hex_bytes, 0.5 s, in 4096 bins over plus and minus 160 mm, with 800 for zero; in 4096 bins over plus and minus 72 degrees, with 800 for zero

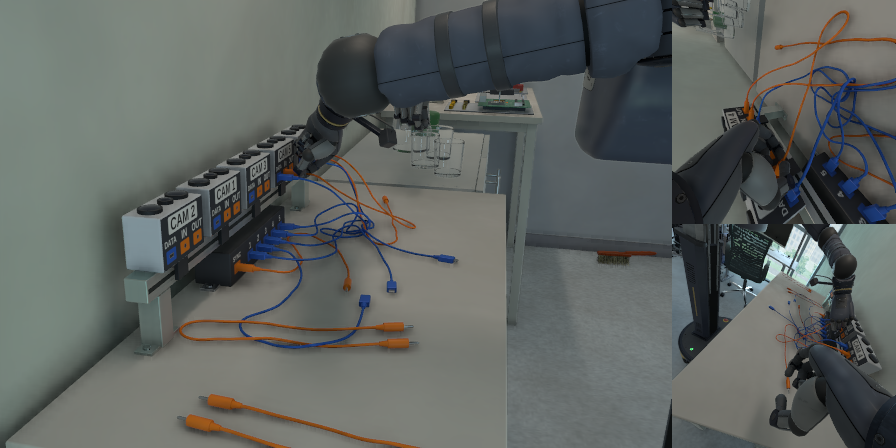R 192 253 1439, 16 98 -7, -33 -2 -94, 16, tips 17 25 107, 17 69 108, 6 44 74, -10 40 66, -22 39 60. L -68 289 1161, -67 74 -3, -23 -24 -94, 0, tips 19 -37 105, 19 -54 107, 7 -45 63, -10 -43 56, -22 -42 51. Base. Camera 397, 0 31 95, 100 -1 0

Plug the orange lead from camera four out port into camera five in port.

800800800800800800D438008008008008008008008008008008008008008008008897D878681780A801FFF800800800800800800800800800800800800800800800804800801
